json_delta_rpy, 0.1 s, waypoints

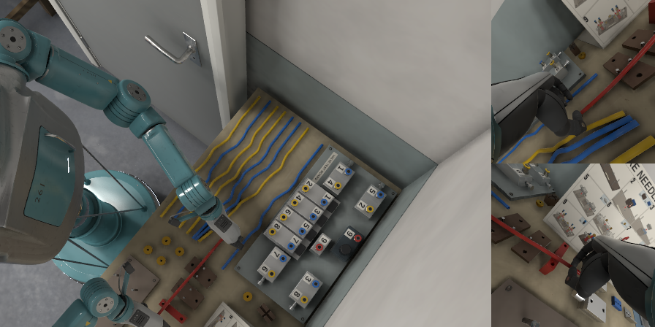R 363 -297 52, 0 0 -100, 84 -54 0, 0, tips 17 41 105, 19 56 108, 7 45 63. L 529 -67 23, 0 0 -100, -81 58 0, 17, tips 17 -25 106, 17 -70 108, 6 -44 74. Base. Camera 609 -228 1406, -3 26 -97, 100 8 -1

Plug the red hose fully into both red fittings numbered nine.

{"right": {"position": {"x": -0.2, "y": 0.4, "z": 0.9}, "rotation": {"roll": -0.2, "pitch": -0.2, "yaw": -0.1}, "thumb": {"thumb_x": 5.1, "thumb_y": 25.9, "thumb_z": -22.0}, "index": {"index_x": 5.9, "index_y": -26.2, "index_z": -22.5}, "middle": {"middle_x": 0.0, "middle_y": 0.0, "middle_z": -0.1}}, "left": {"position": {"x": -4.0, "y": -9.7, "z": -5.4}, "rotation": {"roll": -0.4, "pitch": -0.1, "yaw": -1.0}, "grip": 0.17, "thumb": {"thumb_x": 0.1, "thumb_y": 0.1, "thumb_z": 0.0}, "index": {"index_x": -0.2, "index_y": 0.2, "index_z": 0.2}, "middle": {"middle_x": -0.2, "middle_y": -0.8, "middle_z": -0.4}}, "base": {"forward": -0.2, "left": 0.6, "turn_left": 0.0}}
